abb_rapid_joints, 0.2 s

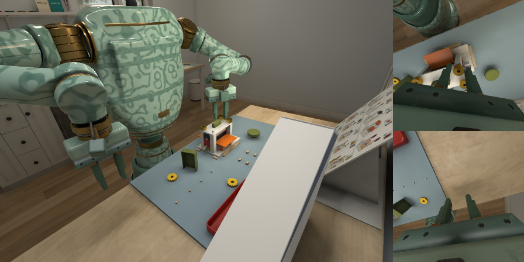R joints 105 74 -111 127 111 -93 86, 367 -326 159, 0 0 -100, -9 -100 0, 34. L joints 56 42 -68 133 111 -131 -83, 326 154 123, -1 0 -100, 54 84 0, 32. Torso joints 329. Base. Camera 739 -423 450, -61 63 -49, 74 67 -7
T_ROB_R: MoveAbsJ [104.7,74.2,-111.1,127.4,111.1,-92.9,86.1], vmax, fine, tool0;
T_ROB_R: g_MoveTo 33.7;
T_ROB_L: MoveAbsJ [56.4,42.1,-67.8,133.4,111.3,-131.2,-82.7], vmax, fine, tool0;
T_ROB_L: g_MoveTo 32.3;
Set_torso [329.0];
Set_base [0.0,0.0,0.0];

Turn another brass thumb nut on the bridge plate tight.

T_ROB_R: MoveAbsJ [104.9,74.3,-111.1,127.4,111.2,-93.1,86.2], vmax, fine, tool0;
T_ROB_L: MoveAbsJ [59.4,42.9,-70.8,133.5,110.3,-127.6,-56.0], vmax, fine, tool0;
Set_torso [328.1];
Set_base [0.1,0.0,0.0];
